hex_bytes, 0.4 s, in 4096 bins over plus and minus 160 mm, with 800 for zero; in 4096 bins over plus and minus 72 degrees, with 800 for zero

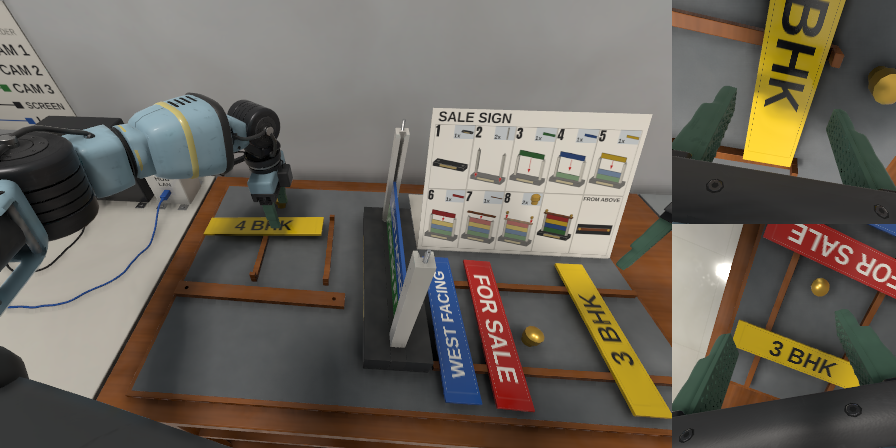R 379 300 192, -17 98 -11, -51 0 86, 76. L -128 475 502, 8 100 -1, 8 0 100, 71. Base. Head 15 46. Camera 559, 0 72 69, 100 0 0

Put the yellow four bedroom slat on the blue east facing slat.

8008008008008008004F17FA80782A8008008005AC800800800800800
